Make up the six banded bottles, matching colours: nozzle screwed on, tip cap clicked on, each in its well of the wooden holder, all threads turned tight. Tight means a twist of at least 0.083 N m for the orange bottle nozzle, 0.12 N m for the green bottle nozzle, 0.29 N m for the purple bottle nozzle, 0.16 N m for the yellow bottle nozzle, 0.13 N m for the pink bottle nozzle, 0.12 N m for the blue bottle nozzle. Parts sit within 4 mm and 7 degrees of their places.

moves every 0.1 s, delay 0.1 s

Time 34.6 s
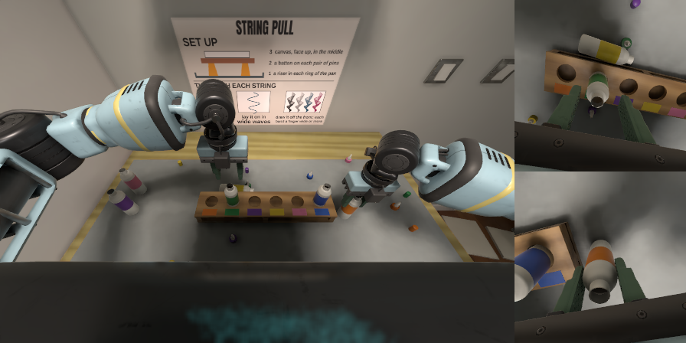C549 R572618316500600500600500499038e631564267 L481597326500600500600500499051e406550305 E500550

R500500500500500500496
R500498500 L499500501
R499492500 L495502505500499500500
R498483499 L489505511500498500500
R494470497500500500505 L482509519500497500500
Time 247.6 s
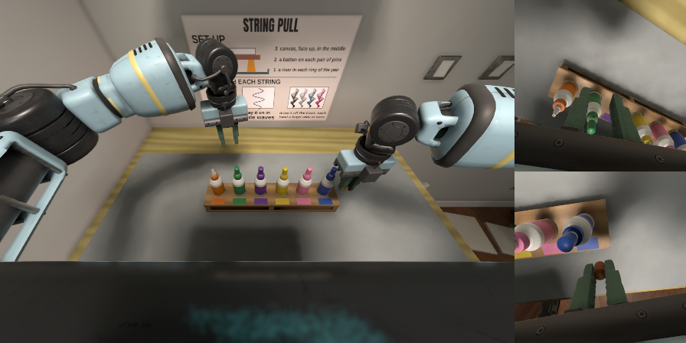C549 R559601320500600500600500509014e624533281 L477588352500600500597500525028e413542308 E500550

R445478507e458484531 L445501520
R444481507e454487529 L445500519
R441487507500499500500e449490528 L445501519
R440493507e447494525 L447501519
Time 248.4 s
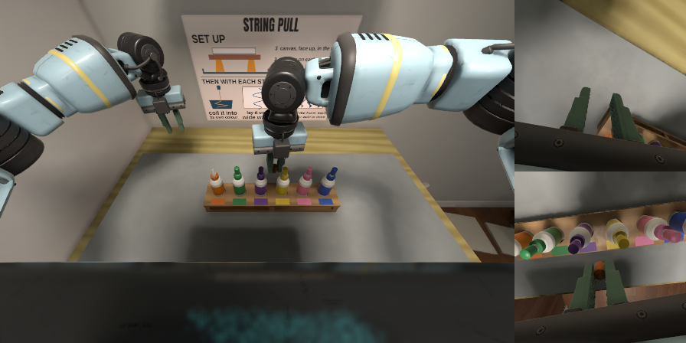C549 R508589327501600500600499509014e581524305 L433589369500600500597500525028e395542301 E500550

R440501507e440505505 L492501503
R442502507500500500500e440508501
R449502507e447508497
R457503506500500501500e455508495
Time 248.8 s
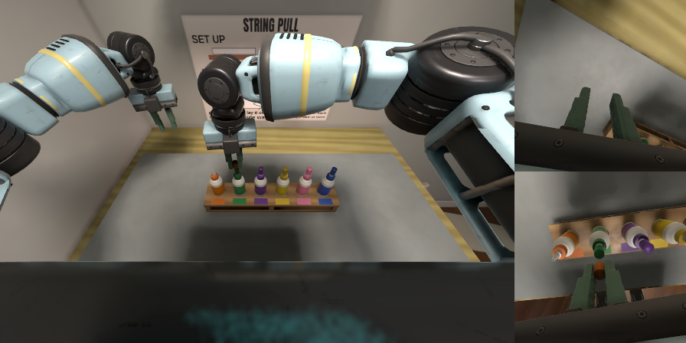C549 R482589331501600500600499509014e555526307 L428589371500600500597500525028e395542300 E500550

R470502505
R481502503
R492501502
hold
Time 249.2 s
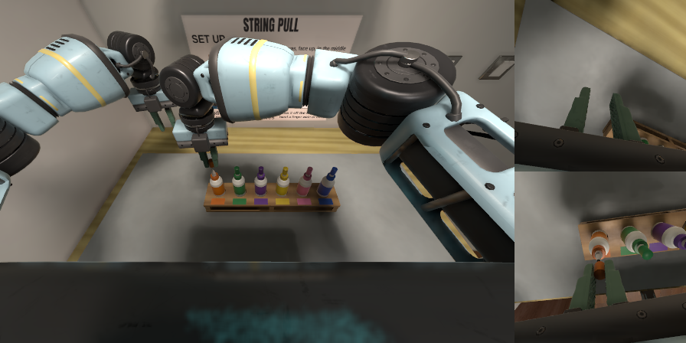C549 R468590333500600500600500509014e540529305 L428588371500600500597500525028e395542300 E500550

hold
hold
R500505499
R500510498
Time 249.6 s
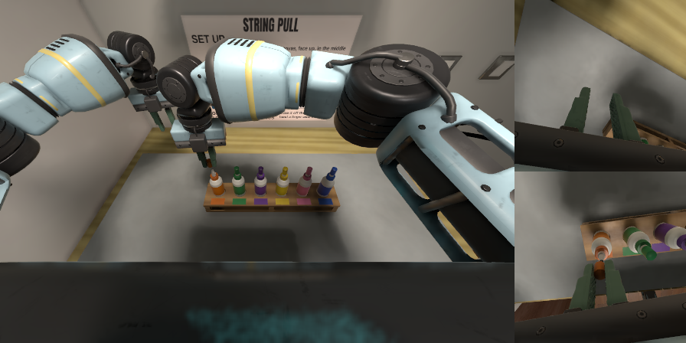C549 R467590333500600500600500509014e539529305 L428588371500600500597500525028e395542300 E500550

R501513499
R501513500
R500513500
R500512500
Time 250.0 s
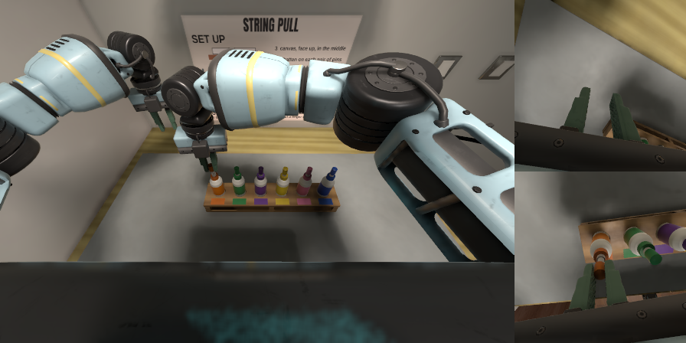C549 R468595333500600500600500509014e539532306 L428588371500600500597500525028e395542300 E500550

R500511500
R500510500
R500511500
R500513500
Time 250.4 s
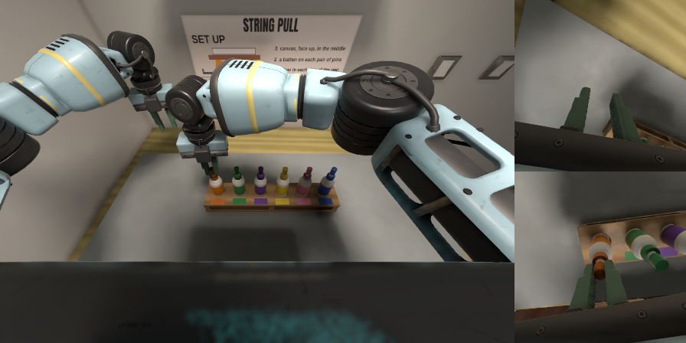C549 R468598333500600500600500509014e539534306 L428588371500600500597500525028e395542301 E500550

R500513500
hold
hold
hold
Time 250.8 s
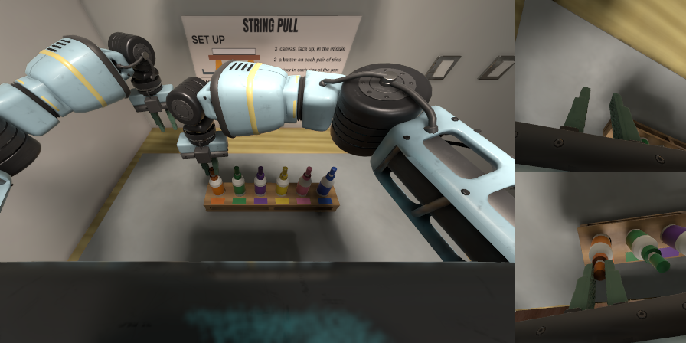C549 R467599333500600501600500509014e539534307 L428589371500600500597500525028e395542301 E500550

R500506500
R500501500499500499514
R500500500
R499499500500500500500
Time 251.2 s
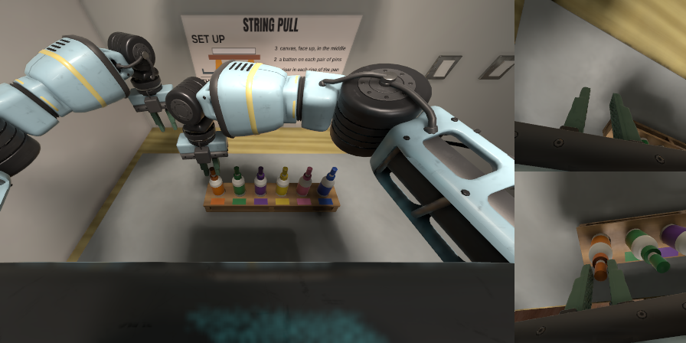C549 R468599333500600500600500509027e539534306 L429589370500600500597500525028e395542300 E500550

hold
R501498499
R503493500e503492499
R506486501
